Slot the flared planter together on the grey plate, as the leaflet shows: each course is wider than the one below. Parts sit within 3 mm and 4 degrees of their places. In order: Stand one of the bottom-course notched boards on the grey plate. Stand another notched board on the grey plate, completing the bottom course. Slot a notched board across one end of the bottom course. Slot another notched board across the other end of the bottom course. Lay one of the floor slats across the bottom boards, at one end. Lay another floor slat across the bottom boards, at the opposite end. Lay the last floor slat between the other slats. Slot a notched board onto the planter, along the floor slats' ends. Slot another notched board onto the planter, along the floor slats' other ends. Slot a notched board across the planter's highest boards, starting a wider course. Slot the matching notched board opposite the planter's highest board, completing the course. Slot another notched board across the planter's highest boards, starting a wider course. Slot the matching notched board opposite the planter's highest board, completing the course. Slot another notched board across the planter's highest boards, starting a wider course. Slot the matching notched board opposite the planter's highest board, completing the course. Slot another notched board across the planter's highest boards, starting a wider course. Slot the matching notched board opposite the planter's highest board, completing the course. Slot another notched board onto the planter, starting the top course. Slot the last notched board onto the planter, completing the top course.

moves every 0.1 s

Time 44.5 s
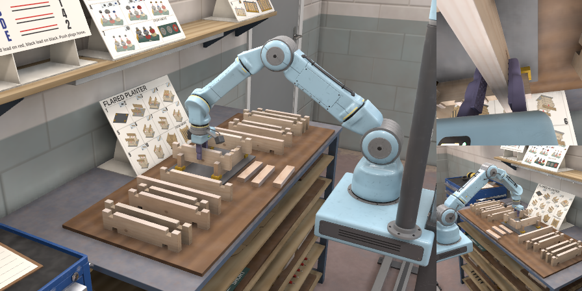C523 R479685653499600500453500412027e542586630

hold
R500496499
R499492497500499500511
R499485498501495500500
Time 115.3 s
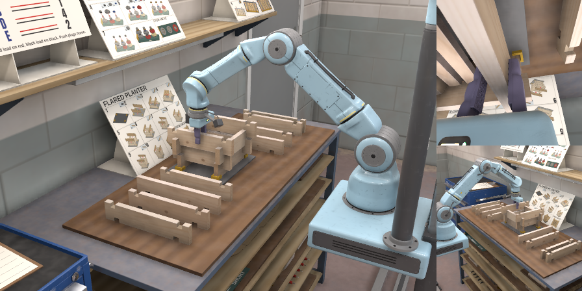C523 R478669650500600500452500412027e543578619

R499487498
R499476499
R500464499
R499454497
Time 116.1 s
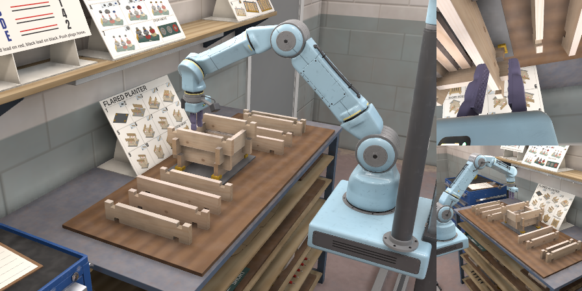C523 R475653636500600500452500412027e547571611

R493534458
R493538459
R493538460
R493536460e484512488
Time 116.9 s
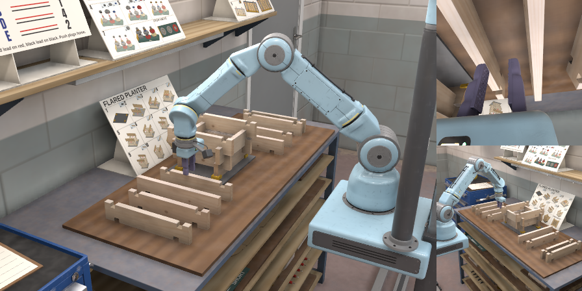C523 R470679608500600500452500412027e536578599

hold
hold
hold
R507503513
R513507524
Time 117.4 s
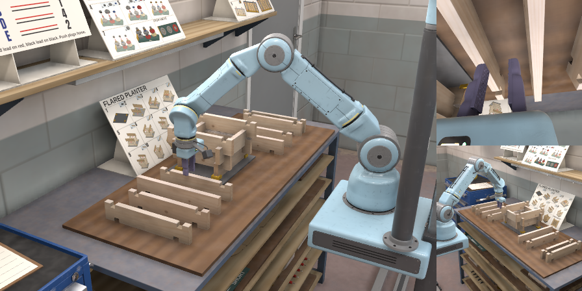C523 R471679610500600500452500412027e536578600

R513511524
R508514515
R504519507
R502524503
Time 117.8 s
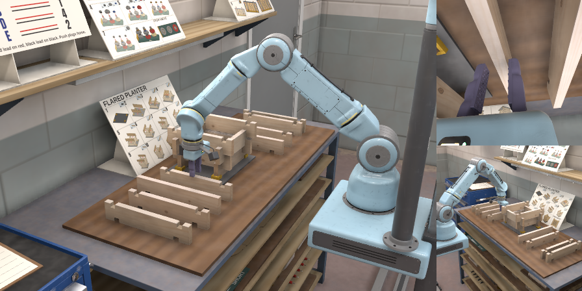C523 R475685617500600500452500412027e536580605

R500523501
R500521501
R500514502
R501508501
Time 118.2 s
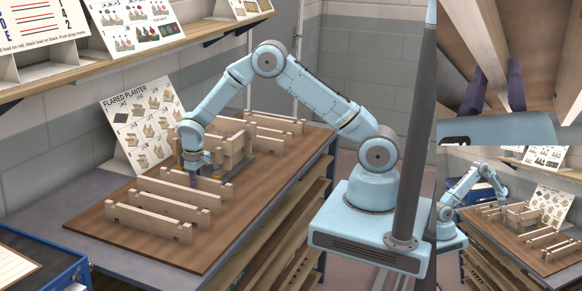C523 R475694618500600500452500412027e532585606

hold
hold
R500500501500500500473
hold
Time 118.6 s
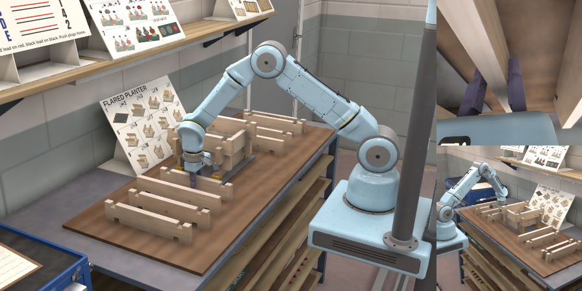C523 R475695618500600500452500412027e532585606

hold
hold
hold
hold
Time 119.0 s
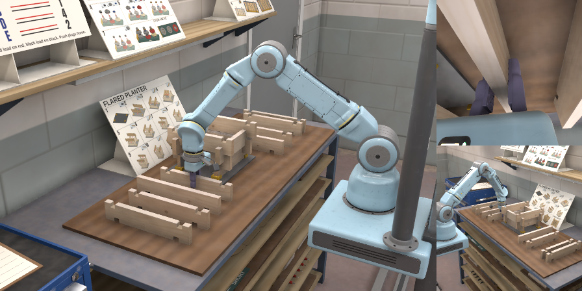C523 R475695618500600500452500412016e532585606

hold
hold
R500490499500505500500
R500478499500510500500
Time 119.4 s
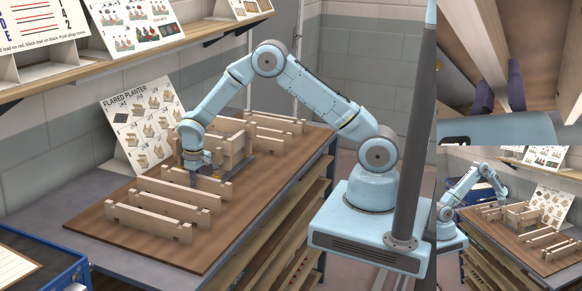C523 R475692618500600500448500415016e533584606

R500467500500514500500
R500461501500517500500
R500457500500518500500
R501457500500518500500
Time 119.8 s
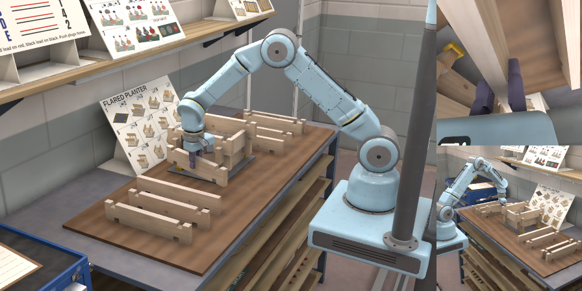C523 R475675618500600500428500431016e539576602

R500458500500519500500
R500459500500519500500
R501458501500518500500
R504460504500518499500
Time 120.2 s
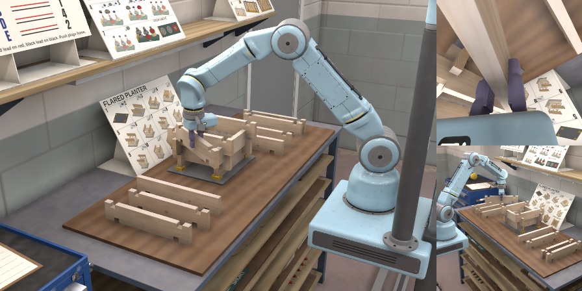C523 R476657618500600501412500453016e545568597

R509466512500518500500
R516473521500519500500
R522483529499519500500
R524492532499519500500
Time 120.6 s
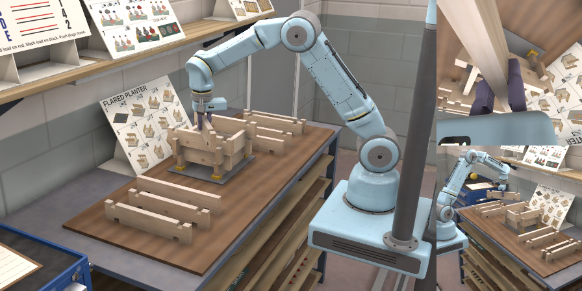C523 R483647628500600500402500481016e552563597

R526498532500518500500
R526501532500518500500
R526503533500519499500
R525504533500519499500
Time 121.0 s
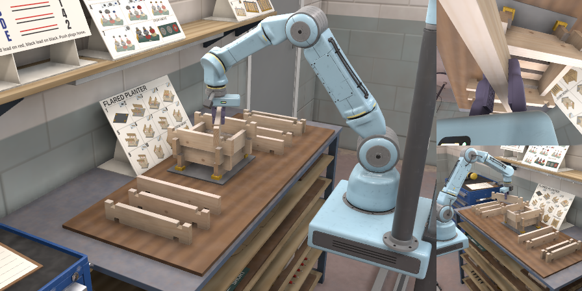C523 R495647642500600500400500509016e557561601

R525504532501518500500
R526504533501518500500
R526504534500519500500
R524505531500518500500
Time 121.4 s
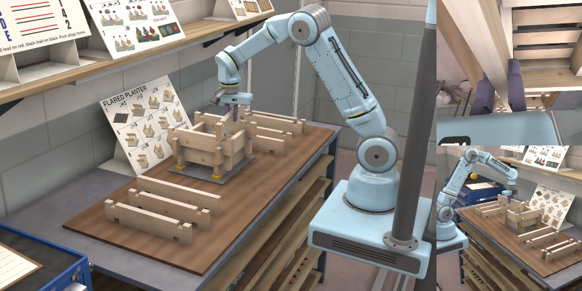C523 R506649657500600500407500536016e559560606

R519509523500515500500
R512511514500511500500
R505507506
R501502502
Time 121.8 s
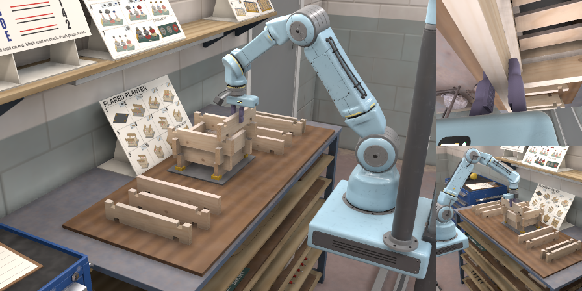C523 R510653662500600501412500548016e559561609

R500500500500500500500
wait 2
R500500500
R499502500
R500507500
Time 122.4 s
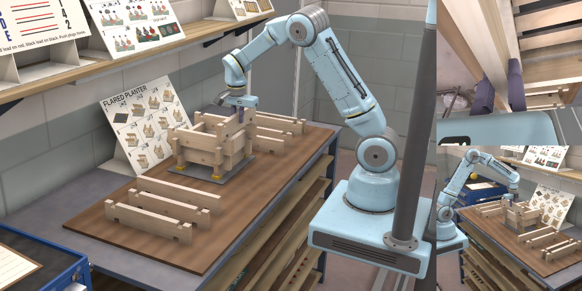C523 R510653662500600501412500548016e558561609

R500511500
R500511500
R500510500
R500510499
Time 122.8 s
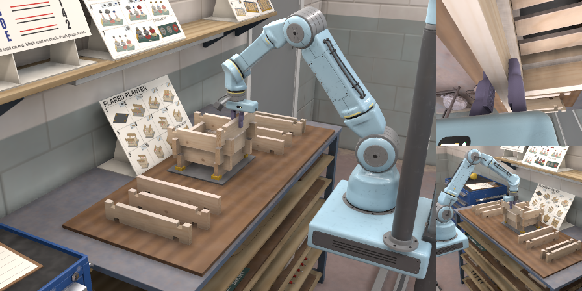C523 R510658662500600501412500548016e557563610

R500509499
R500505499
hold
hold
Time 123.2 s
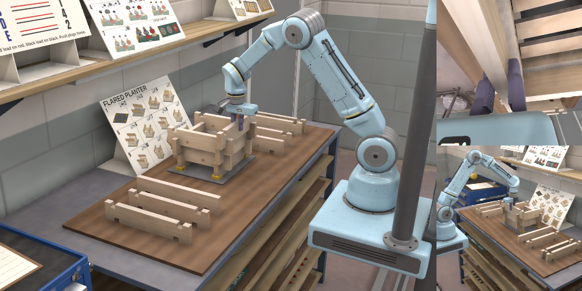C523 R510660662500600501412500548016e556564610

R500502500500500500511
hold
hold
hold
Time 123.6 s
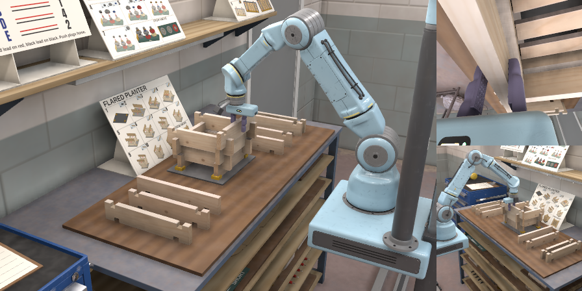C523 R510661662500600501412500548027e556564610

R499497500
R498494501
R498487501
R499477501
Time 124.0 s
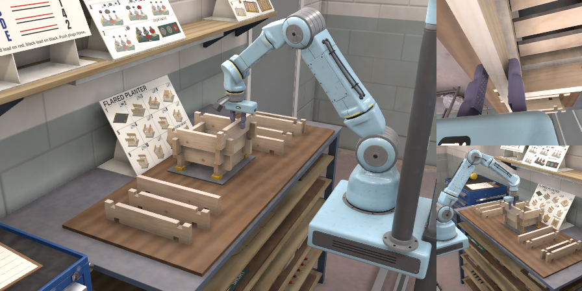C523 R509657662500600501412500548027e556563610

R500467502500498500500
R502460505500494500500
R505465513500489500500
R510478523500485500500
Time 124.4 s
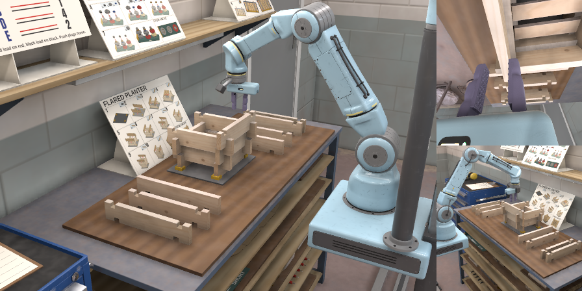C523 R511641666500600501407500537027e562559609

R512493531500482500500
R513503534500481500500
R513509534500481500500
R513512533500481500500
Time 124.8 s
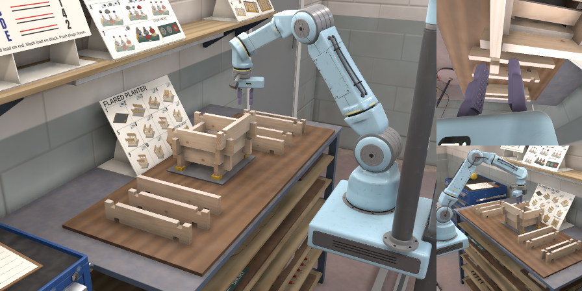C523 R517643680500600500400500509027e564562618

R512513532500482500500
R513513533500481500500
R513514533500481500500
R513514533501481500500
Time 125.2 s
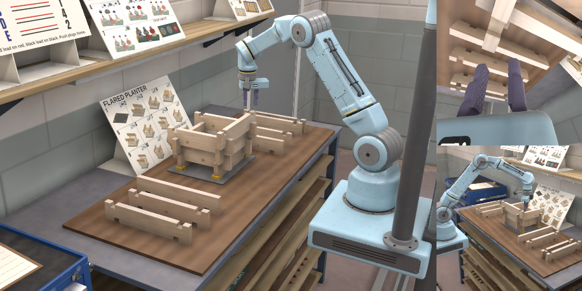C523 R522649694500600500402500481027e564567629

R513514532501481500500
R513514533500481500500
R513514533500482500500
R512515532500482500500
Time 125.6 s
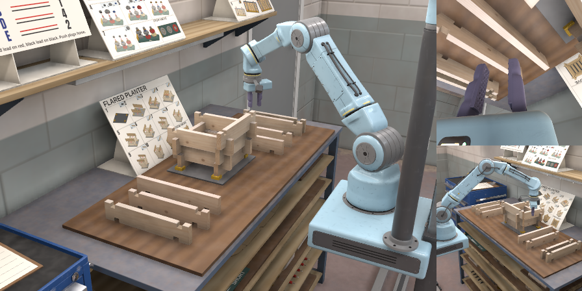C523 R528655709500600500411500454027e566574640

R512516531501481500500
R512518530501481500500
R512521529500481500500
R510523527500482500500
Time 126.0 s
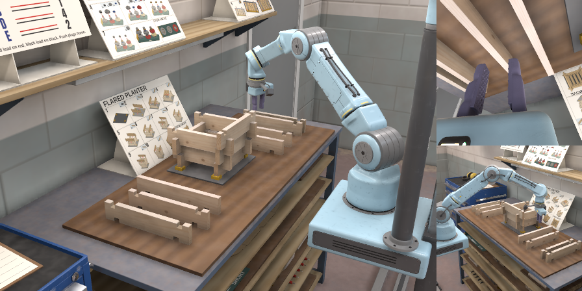C523 R533664721501600500428500431027e569582652

R509527524500482500500
R508530519500482501500
R505530513501483501500
R503525507501487500500
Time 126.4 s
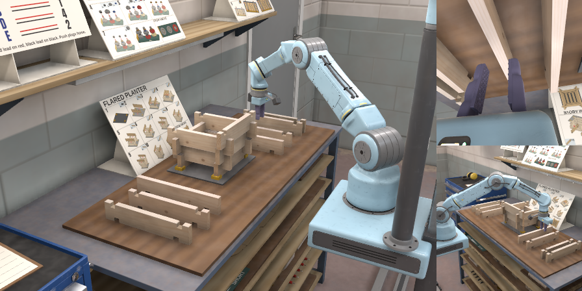C523 R536676729500600500448500415027e571592661

R501515502500492500500
R501506500
hold
hold
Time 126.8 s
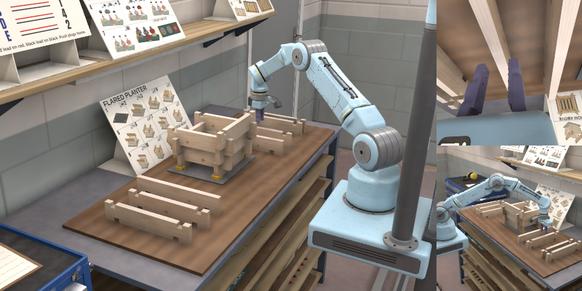C523 R537679729500600500452500412027e571594662

R499500500
B501495500
B501483500
B500468500
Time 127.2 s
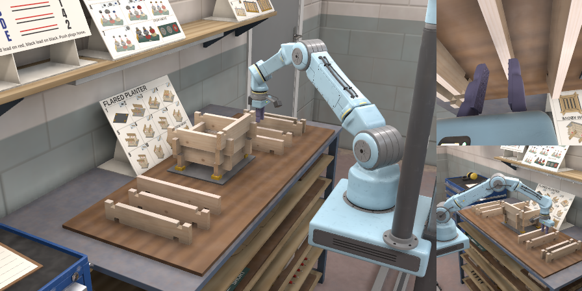C523 R538679733500600500452500412027e572594665

B500456500
B500453500
B500457500
B500469500
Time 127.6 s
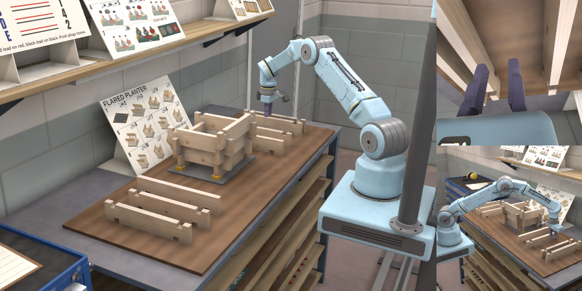C523 R548679750500600500452500412027e581594681

B500486500
hold
hold
hold
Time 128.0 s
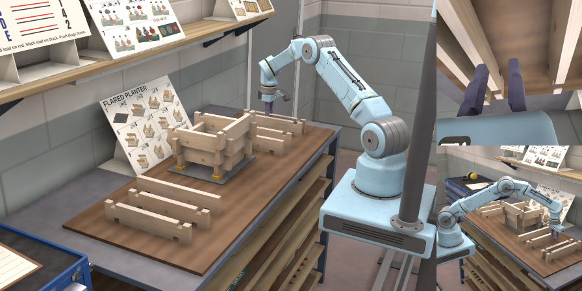C523 R548679751500600500452500412027e583594684

hold
hold
R507503512
R514507524
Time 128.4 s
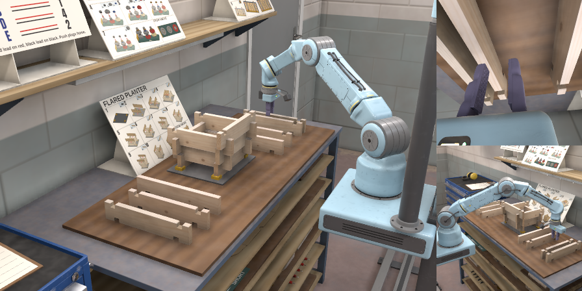C523 R550680754500600500452500412027e583596685

R514511524
R508514514
R503519506
R501524503
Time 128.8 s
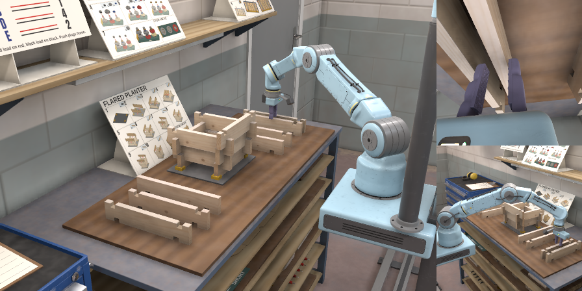C523 R554687760500600499452500412027e585604690

R501524501
R501521501
R501514502
R501507502
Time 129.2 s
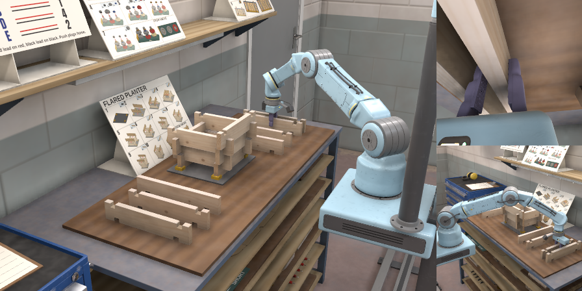C523 R554694760500600500452500412027e584609692

hold
hold
R500500500500500500473
hold
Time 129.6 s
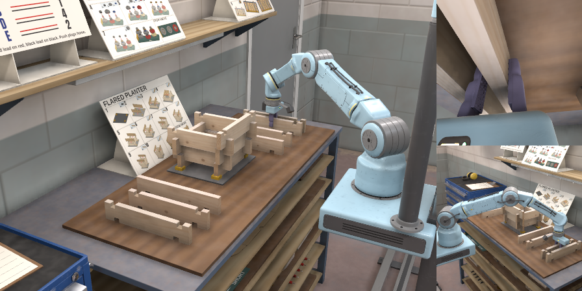C523 R554695760500600500452500412024e585609693

hold
hold
hold
hold
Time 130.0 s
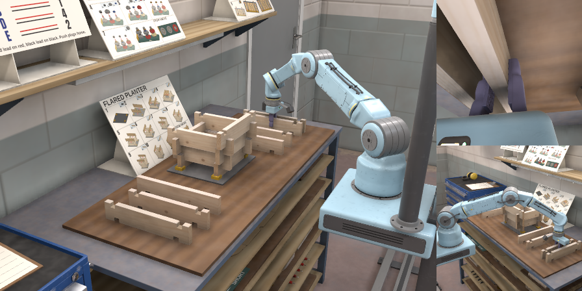C523 R554695760500600500452500412016e585609693

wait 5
R499500500
hold
hold
hold
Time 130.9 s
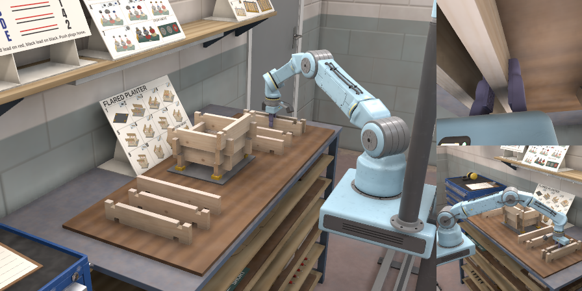C523 R554695760500600500452500412016e584609693

R500487500
R500471499500499500500
R500456499500496500500
R498449497500492500500
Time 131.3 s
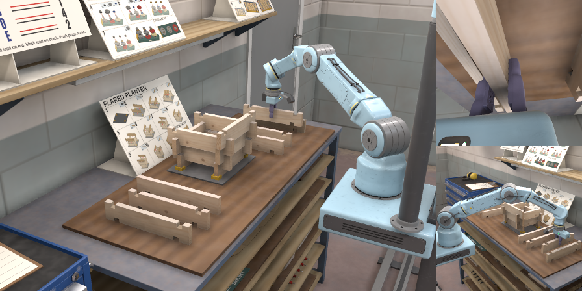C523 R554681760500600500456500410016e585603690

R492447492500487500500
R484451485500483500500
R476458478500481500500
R470467472500481500500
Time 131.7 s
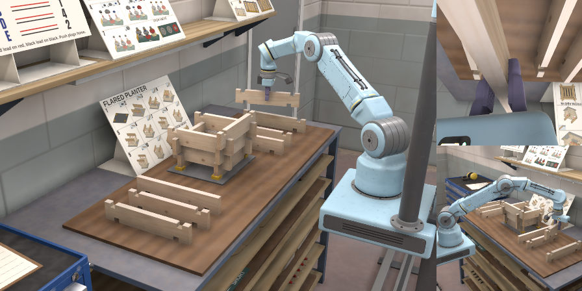C523 R546661753500600500480500402016e585592684

R466476468500481499500
R463482465500481499500
R461489463499481500500
R460492463499482500500
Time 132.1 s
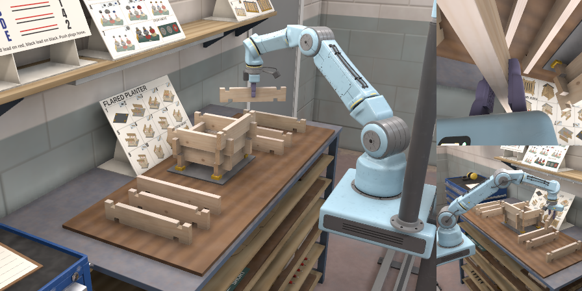C523 R529654738500600500508500400016e579585675

R461495463500482500500
R460494462500481500500
R460494462500481501500
R460495463500481500500
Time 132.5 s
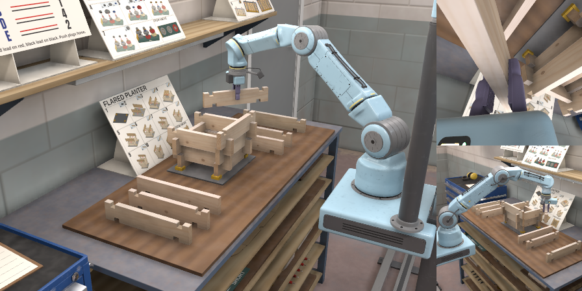C523 R512652722500600500536500407016e572583668

R460495463500481500500
R460495463500482500500
R461495463499482500500
R460495462499481500500
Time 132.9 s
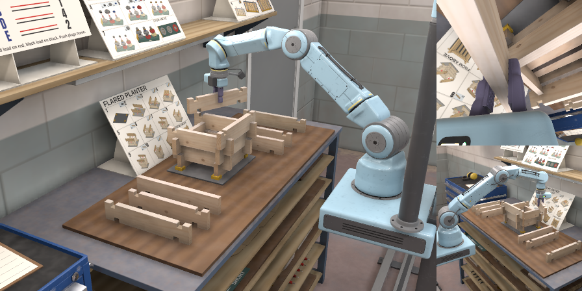C523 R495650706501600499560499420016e563585662

R460495463500481501500
R459496462500481501500
R461497463500482500500
R463501465500482500500
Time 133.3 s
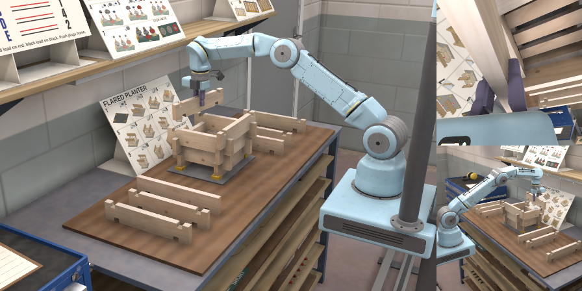C523 R477648690501600500580499440016e552591655

R471509474500485500500
R483515485500489500500
R493511494
R498504498
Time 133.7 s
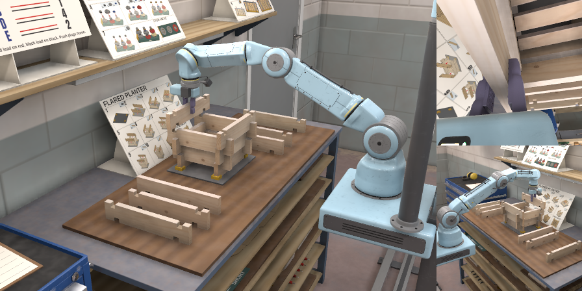C523 R471653683501600500587499452016e545598651

R500500500500500501500
hold
hold
R500503500
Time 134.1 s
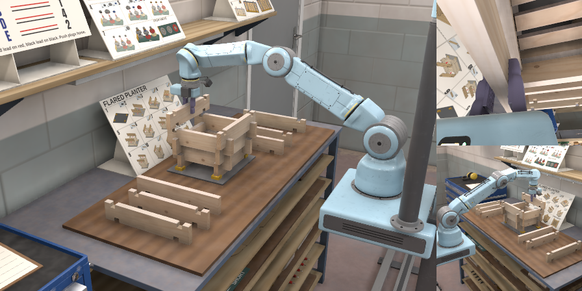C523 R471653684500600500588500452016e546597651

R500506501
R500510501
R500512500
R500512500
